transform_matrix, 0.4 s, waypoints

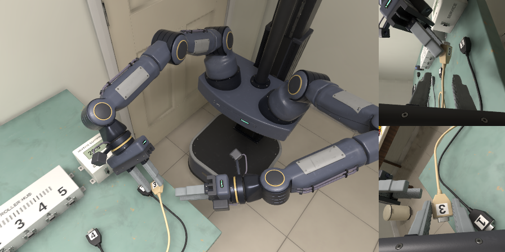R 679 45 930, 2 78 -63, 61 -51 -61, 31. L 654 124 940, 61 -74 -28, -27 13 -95, 32. Camera 845 279 1556, -48 -36 -80, -64 77 3
right matrix: 0.791 0.611 0.016 0.679 0.375 -0.506 0.777 0.045 0.483 -0.609 -0.629 0.930; gripper: 0.031
left matrix: -0.746 -0.270 0.608 0.654 -0.655 0.132 -0.744 0.124 0.121 -0.954 -0.275 0.940; gripper: 0.032

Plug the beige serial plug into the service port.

right matrix: 0.867 0.499 -0.007 0.668 0.297 -0.504 0.811 0.050 0.401 -0.705 -0.585 0.935; gripper: 0.000
left matrix: -0.746 -0.270 0.609 0.654 -0.655 0.132 -0.744 0.124 0.121 -0.954 -0.275 0.940
